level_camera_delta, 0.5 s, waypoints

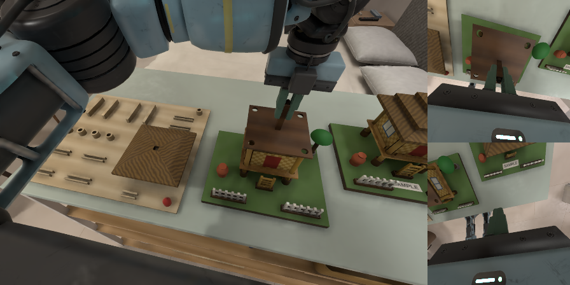R 404 181 147, 1 100 0, 98 -1 -21, 0. L 146 262 292, 0 100 1, 98 0 -21, 11. Base. Head 11 51. Camera 460, 0 78 63, 100 0 0

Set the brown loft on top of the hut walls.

R500500499501499501501 L500506499501499500489 B500500500 E498499
